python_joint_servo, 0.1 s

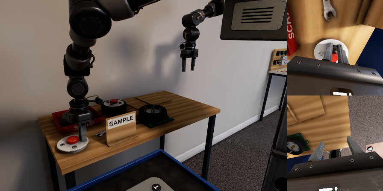R joints 95 44 -116 118 -68 -7 -3, 440 -300 1066, 0 0 -100, -26 -96 0, 70. L joints 71 36 -119 62 -47 4 13, 540 410 872, 0 0 -100, -95 31 0, 16. Torso joints 946. Base. Camera -46 770 1255, 59 -75 -30, -79 -62 1
right.servo_j([1.651, 0.761, -2.025, 2.052, -1.189, -0.129, -0.051])
right.gripper.move(0.070)
left.servo_j([1.241, 0.623, -2.083, 1.075, -0.823, 0.068, 0.232])
left.gripper.move(0.016)
torso.move(0.946)
base.move(0.000, 0.000, 0.000)

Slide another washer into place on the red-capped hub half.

right.servo_j([1.651, 0.760, -2.024, 2.052, -1.189, -0.128, -0.051])
left.servo_j([1.239, 0.624, -2.084, 1.073, -0.821, 0.068, 0.231])
left.gripper.move(0.013)
